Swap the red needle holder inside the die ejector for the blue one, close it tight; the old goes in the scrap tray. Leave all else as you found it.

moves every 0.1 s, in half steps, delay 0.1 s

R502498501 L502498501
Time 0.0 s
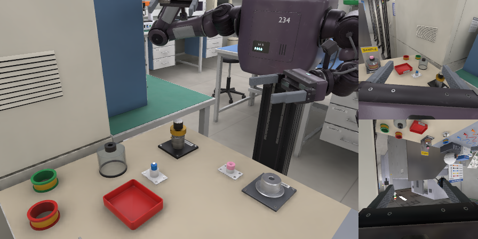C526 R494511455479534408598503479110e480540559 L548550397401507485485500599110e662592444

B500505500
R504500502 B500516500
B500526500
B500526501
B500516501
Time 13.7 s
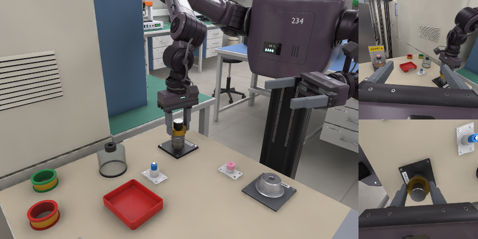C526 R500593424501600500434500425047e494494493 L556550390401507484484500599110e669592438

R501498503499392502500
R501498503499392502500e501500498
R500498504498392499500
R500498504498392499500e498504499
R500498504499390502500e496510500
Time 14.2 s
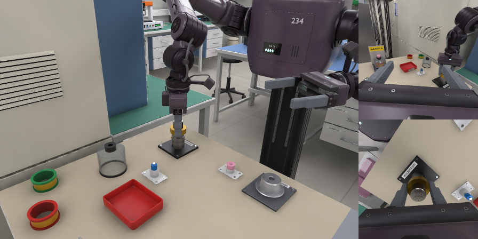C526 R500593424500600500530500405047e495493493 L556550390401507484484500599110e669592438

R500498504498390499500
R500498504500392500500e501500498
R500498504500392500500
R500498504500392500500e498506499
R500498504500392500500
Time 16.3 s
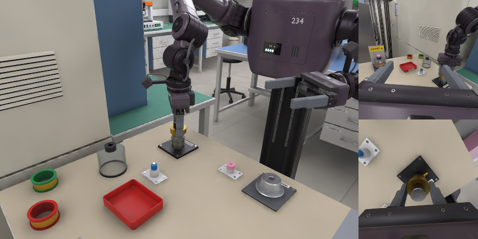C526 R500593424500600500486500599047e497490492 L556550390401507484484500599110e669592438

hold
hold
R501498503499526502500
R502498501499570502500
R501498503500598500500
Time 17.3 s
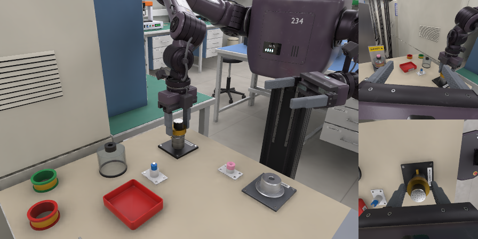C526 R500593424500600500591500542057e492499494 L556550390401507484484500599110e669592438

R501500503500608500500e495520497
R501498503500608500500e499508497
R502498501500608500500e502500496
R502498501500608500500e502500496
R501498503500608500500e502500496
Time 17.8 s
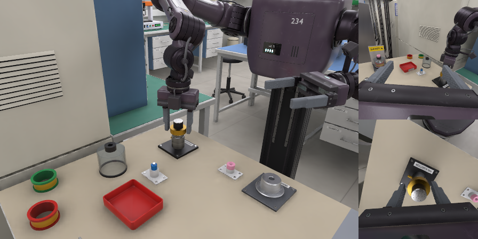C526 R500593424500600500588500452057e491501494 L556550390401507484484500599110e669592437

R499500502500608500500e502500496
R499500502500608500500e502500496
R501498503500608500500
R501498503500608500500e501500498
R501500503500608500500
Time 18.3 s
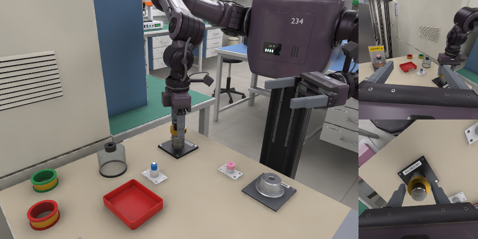C526 R500593424500600500494500400057e491501495 L556550390401507484484500599110e669592437

R502498501500608500500e503498495
R501498503500608500500
R501498503500608500500e503500495
R501500503500608500500e504496497
R502498501500608500500e504496496
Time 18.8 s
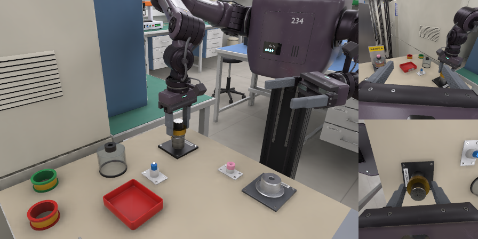C526 R500593424500600500411500454057e491501494 L556550390401507484484500599110e669592437

R501498503500608500500e501500498
R501498503500608500500e501498498
R501500503498608499500e499504497
R501500503498608499500
R501500503501608498500e495520497
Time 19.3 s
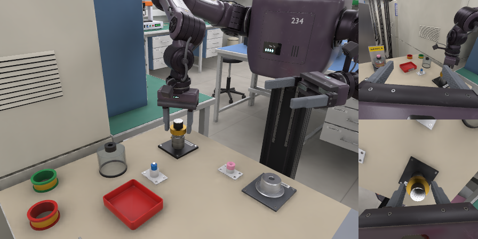C526 R500593424500600499410500543057e490502495 L556550390401507484484500599110e669592438

R501498503501584498500
R502498501500540500500
hold
hold
R501498503500500500478
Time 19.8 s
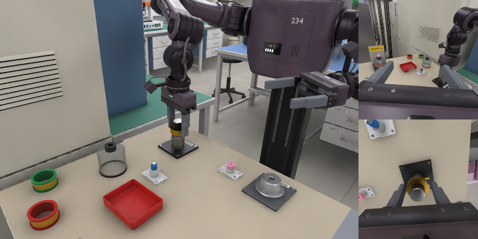C526 R500593424500600500441500580057e490504495 L556550390401507484484500599110e669592438

hold
hold
hold
hold
hold
R498498504500474500500
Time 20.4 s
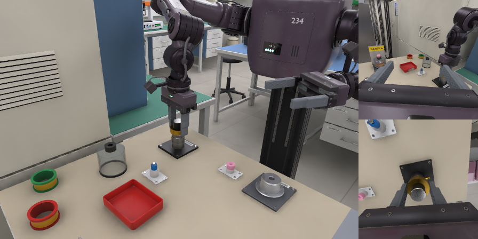C526 R500593424500600500441500580047e490504495 L556550390401507484484500599110e669592438

R498498504500430500500
R498498504499402502500e510480494
R498498504499394502500
R498498504500392500500
R499498502500390500500e512476493
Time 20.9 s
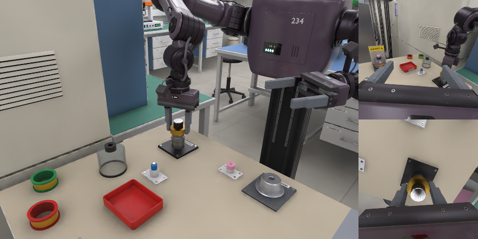C526 R500593424500600500400500508047e492500494 L556550390401507484484500599110e669592438

R501498503499390502500
R501498503499392502500
R500498504499392502500e514476494
R500498504499392502500e509488495
R500498504499392502500e502500496
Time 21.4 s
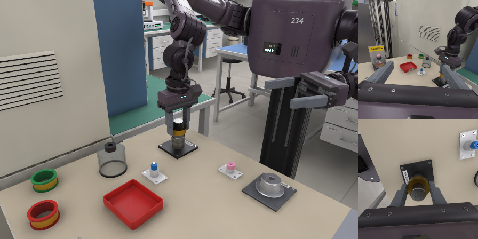C526 R500593424500600500442500419047e495494493 L556550390401507484484500599110e669592438

R500498504499392502500e501502498
R500498504499392502500
R500498504497392501500e501500498
R500498504498392499500e496508500
R500498504498392499500
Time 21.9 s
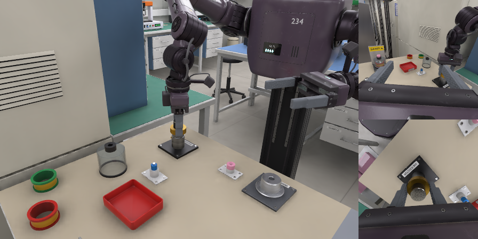C526 R500593424500600500530500405047e495494493 L556550390401507484484500599110e669592437

R500498504498392499500e498502499
R500498504498390499500e498504499
R500498504498392499500e497506501
R500498504498392499500
R500498504498392499500e498502499
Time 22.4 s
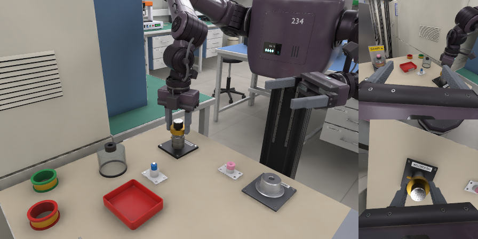C526 R500593424500600500599500487047e495493493 L556550390401507484484500599110e669592437

R500498504500392500500e496508498
R500498504500392500500e499506497
R500498504500392500500e498506499
R500498504500392500500
R500498504500392500500e502500496
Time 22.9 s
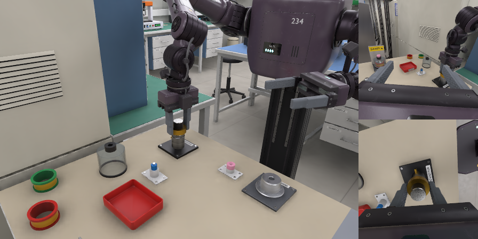C526 R500593424500600500570500572047e495493493 L556550390401507484484500599110e669592437

R500498504500392500500
R498498504500392500500
R498498504500416500500
R498498504500460500500
hold
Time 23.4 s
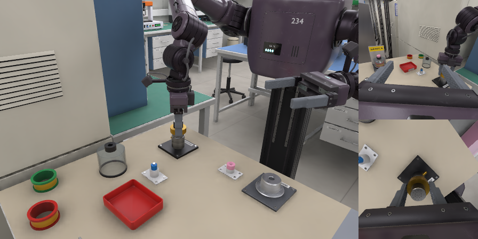C526 R500593424501600500488500599047e497490493 L556550390401507484484500599110e669592437

hold
R498498504499500502510
hold
R498498504500502500500
hold
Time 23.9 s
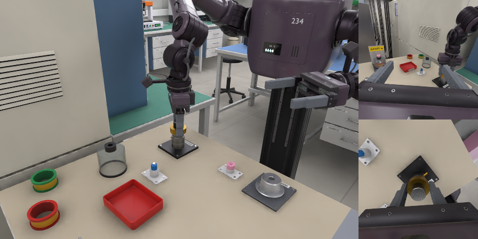C526 R500593424500600500486500599052e497490493 L556550390401507484484500599110e669592437

R501498503500508500500
R501498503500546500500
R502498501500586500500
R501500503500606500500
R501500503500608500500
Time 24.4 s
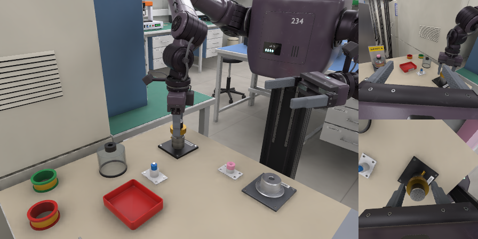C526 R500592424500600500531500595057e494494494 L556550390401507485484500599110e669592437

R501498503500608500500
R501498503500608500500
R501500503500608500500
R501500503500608500500e494518499
R499498502500608500500e500504496
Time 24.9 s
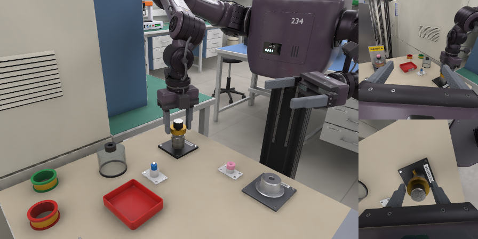C526 R500593424501600500599499512057e491501495 L556550390401507484484500599110e669592437

R502498501500608500500
R502498501500608500500e502500496
R501500503500608500500
R501498503500608500500e504496496
R501500503500608500500
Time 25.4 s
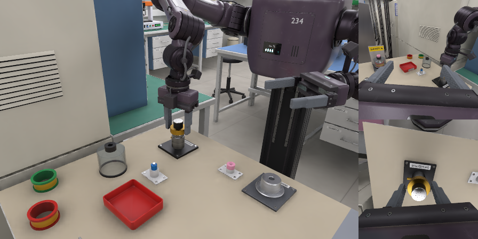C526 R500593424501600500569499428057e491501495 L556550390401507484484500599110e669592437

R502498501500608500500e505494494
R501500503500608500500
R501496503500608500500e500504496
R500500504500608500500e503500495
R499498502500608500500e505494494
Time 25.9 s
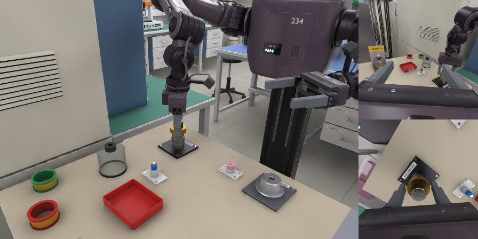C526 R500592424500600500474500404057e491501495 L556550390401507484484500599110e669592437

R502498501500608500500e503500495
R502498501500608500500e500506496
R501500503501608498500e500504496
R498500504501608498500e499504497
R501498503500608500500e502500496
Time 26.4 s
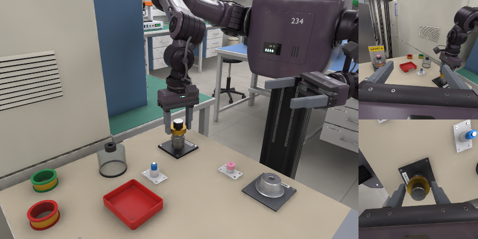C526 R500593424500600500401500483057e491501495 L556550390401507484484500599110e669591438

R501498503500608500500
R502498501500608500500e502500496
R501500503500608500500
R501498503500600500500e499508497
R501498503500562500500
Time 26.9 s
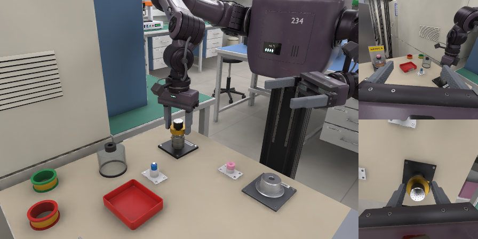C526 R500593424500600500427500568057e490502495 L556550390401507484484500599110e669592438

R501498503500522500500
hold
R501500503500500500478
hold
hold
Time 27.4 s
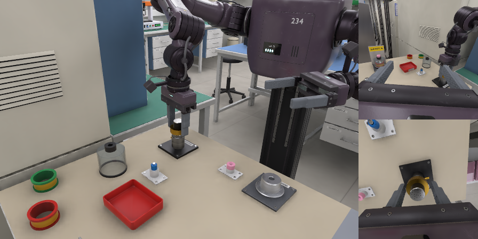C526 R500593424500600500441500581057e490502495 L556550390401507484484500599110e669592437

hold
hold
hold
R500498504500492500500
R500498504500454500500
R500498504500412500500
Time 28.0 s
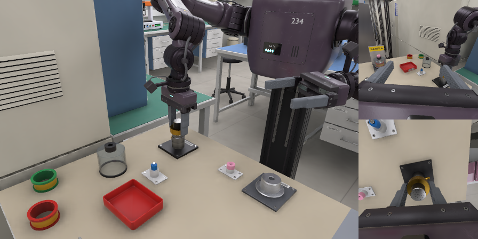C526 R500593424500600500430500571047e491502495 L556550390401507484484500599110e669592437

R500498504500394500500e510480494
R500498504500392500500
R500498504500390500500e512478493
R500498504500390500500
R500498504500390500500e514476494
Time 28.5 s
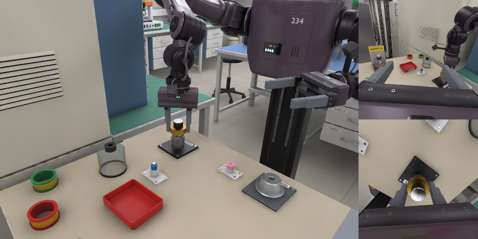C526 R500593424500600500401500487047e493496494 L556550390401507484484500599110e669592438

R500498504500392500500e509486495
R500498504500392500500
R500498504500390500500e502500496
R500498504500390500500
R500498504500392500500e499504497
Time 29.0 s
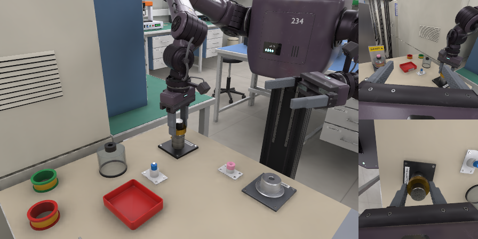C526 R500592424500600500470500405047e495493493 L556550390401507484484500599110e669592438

R500498504500392500500
R500498504500392500500e501502498
R500498504500392500500e498506499
R500498504500392500500e498504499
R500498504498392499500e499504497
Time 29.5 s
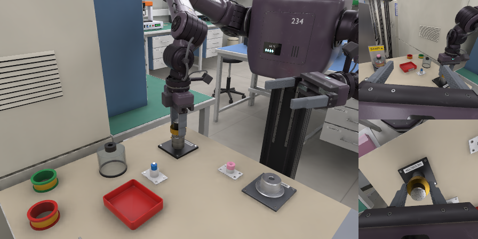C526 R500592424500600500558500419047e495494493 L556550390401507484484500599110e669592438

R500498504498392499500
R500498504500392500500e498504499
R500498504500392500500
R500498504500392500500e501502498
R500498504500392500500e501502498
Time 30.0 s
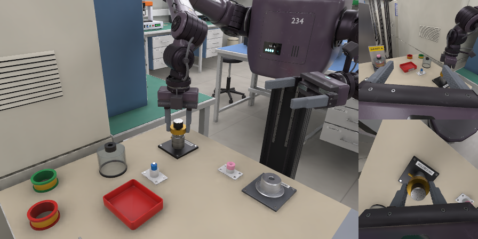C526 R500592424500600500600500508047e495493493 L556550390401507484484500599110e669592438

R500498504500392500500e498504499
R500498504500390500500
R500498504500390500500e502500496
R500498504500392500500
R500498504500392500500
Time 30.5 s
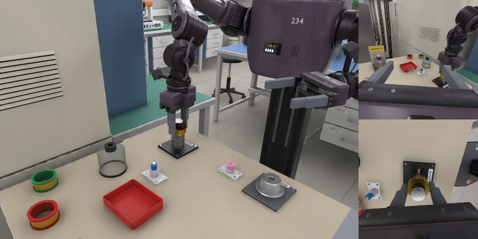C526 R500592424500600500535500594047e495492493 L556550390401507484484500599110e669592438

R500498504500400500500
R500498504500438500500
R500498504500478500500
hold
hold
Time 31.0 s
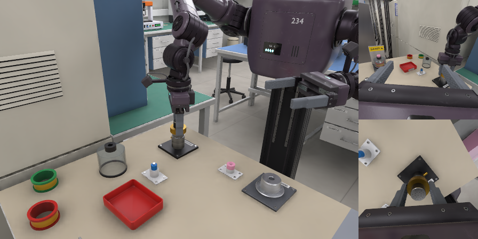C526 R500592424500600500487500599047e497489493 L556550390401507484484500599110e669592438

R500498504500502500510
hold
hold
hold
hold
R500498500
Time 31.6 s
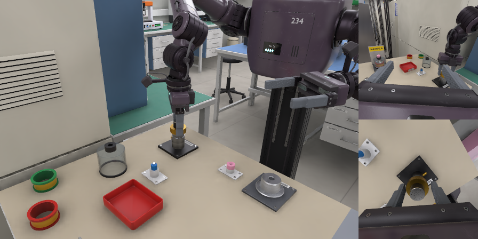C526 R500592424500600500487500599057e497489493 L556550390401507485484500599110e669592438

R500498500500508500500
R501498503500546500500
R501498503500586500500
R501500503500604500500
R499500502500608500500
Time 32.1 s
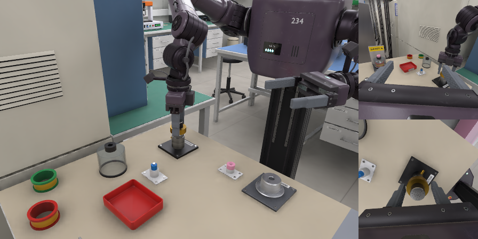C526 R500592424500600500550500587057e495493493 L556550390401507484484500599110e669592438

R501500503500608500500
R501498503500608500500
R501498503500608500500
R502498501500608500500e494518499
R499500502499608502500
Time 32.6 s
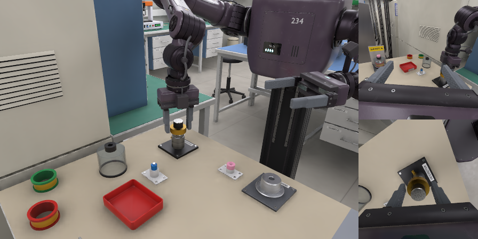C526 R500592424501600500599499512057e491500495 L556550390401507484484500599110e669592437

R501498503500608500500e499504497
R501500503500608500500
R502498501500608500500e503500495
R501500503500608500500e503502495
R502498501500608500500e504494496
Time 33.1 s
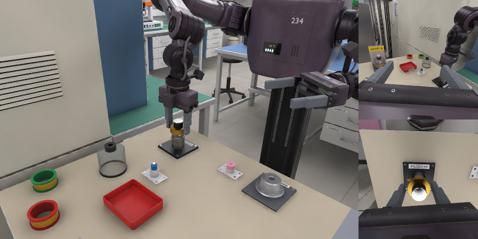C526 R500592424500600500553500415057e491501495 L556550390401507484484500599110e669592438

R501498503500608500500
R501498503500608500500e503500495
R501500503500608500500e502500496
R502498501500608500500e503500495
R501500503500608500500e502502496
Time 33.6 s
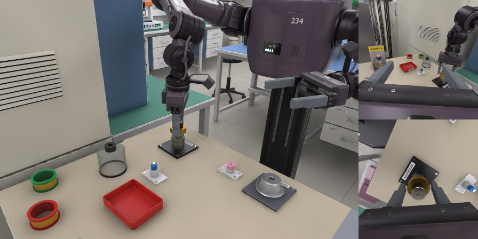C526 R500592424500600500464500407057e491500495 L556550390401507484484500599110e669592438

R499498502500608500500e502500496
R501498503500608500500e502500496
R501498503500608500500e500504496
R501500503500608500500e502502496
R501500503500608500500e502502496
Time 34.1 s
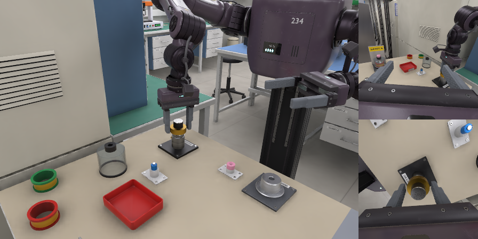C526 R500592424500600500401500483057e491500495 L556550390401507484484500599110e669592438

R501498503500608500500e502500496
R501498503498608499500
R501498503498608499500e494518499
R501500503501600498500
R499498502501562498500
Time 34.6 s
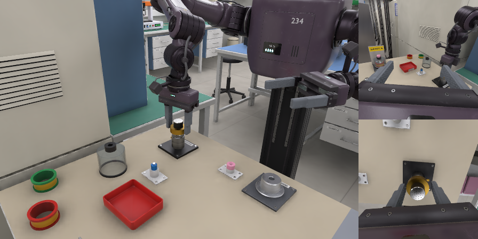C526 R500592424500600500433500574057e490503495 L556550390401507484484500599110e669592438

R499498502500522500500
hold
R503500504500500500478
hold
hold
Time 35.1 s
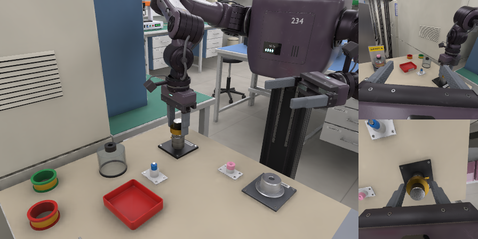C526 R500592424500600500441500581057e490504495 L556550390401507484484500599110e669592438

hold
hold
hold
R498498504500492500500
R498498504500454500500e506486496
R498498504499412502500
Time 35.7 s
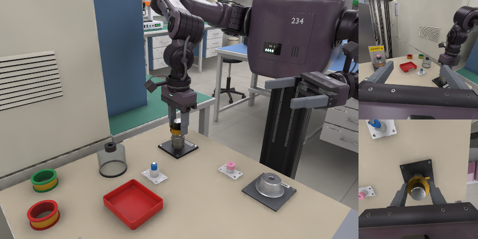C526 R500592424500600500435500576047e490503495 L556550390401507484484500599110e669592438

R498498504499394502500
R498498504500392500500e512476495
R498498504500390500500
R501496503500390500500
R501496503500390500500e514476494
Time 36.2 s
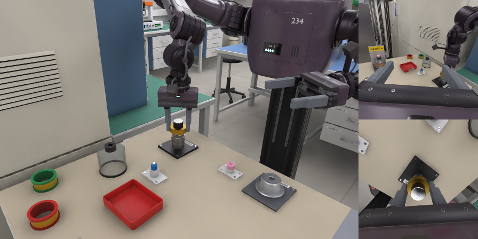C526 R500592424500600500401500488047e493497494 L556550390401507484484500599110e669592437

R501496503500390500500
R500496504500392500500
R500496504498392499500e504494497
R500496504498392499500e501500498
R500496504500392500500e502498496
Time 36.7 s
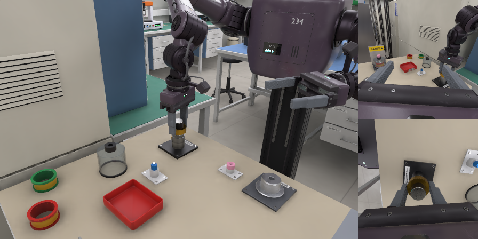C526 R500592424500600500460500408047e495493494 L556550390401507484484500599110e669592437

R500496504499392502500e499504497
R500496504497392501500
R500494504498392499500e501500498
R500494504498390499500e501500498
R500494504498392499500e498504499
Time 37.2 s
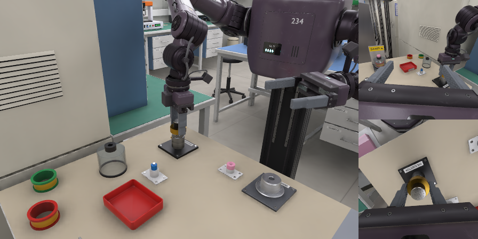C526 R500592424500600500558500419047e495493493 L556550390401507484484500599110e669592438

R500494504498392499500e497506501
R500494504498392499500e500500500
R500494504498392499500e500500500
R500494504498392499500e501500498
R500494504500392500500e498504499
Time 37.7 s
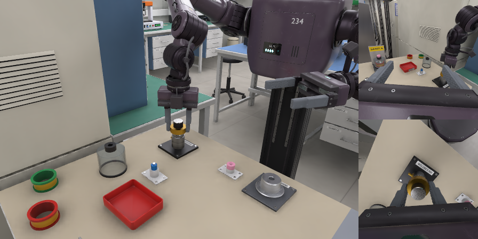C526 R500592424500600500600500508047e495493494 L556550390401507484484500599110e669592437

R500492504500392500500
R500492504500392500500e501500498
R500492504500392500500e499504497
R500492504500392500500e501502498
R500492504500392500500e506492496
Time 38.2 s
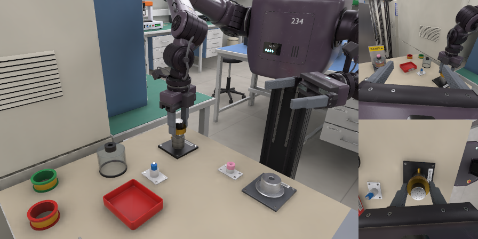C526 R500591424500600500535500594047e495493494 L556550390401507485484500599110e669592438

R498498504500400500500e512484493
R499500502500438500500
R499498502500478500500
hold
R501498503
